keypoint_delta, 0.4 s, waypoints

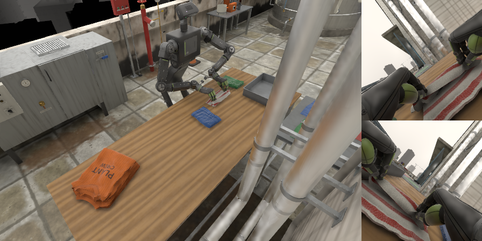R 256 1072 1409, 52 77 -38, 64 -64 -42, 0, tips 16 39 126, 21 54 127, 3 51 126, -13 47 122, -27 48 110. L 361 1065 1526, 35 76 -55, -42 65 63, 0, tips 13 -44 125, 21 -48 125, 2 -55 127, -13 -47 122, -28 -49 110. Base. Camera 1113, -3 68 73, 100 4 0

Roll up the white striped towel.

R491509510503497496502497497t503536483i498478491m501489494r500501500l500500500 L491509509502496497502496497t506469484i498517492m502512494r500499500l500500500 B500500500
